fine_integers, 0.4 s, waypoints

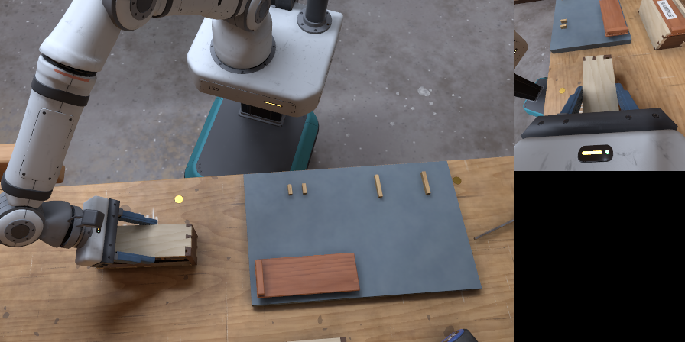R 609 0 84, -24 68 -69, 94 33 0, 59. Camera 745 256 869, -39 -13 -91, -30 95 0
60864,-35,8369,-14021,-19697,-5988,5927

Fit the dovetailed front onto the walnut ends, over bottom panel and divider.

60591,-180,8435,-16342,-18294,-6970,4931
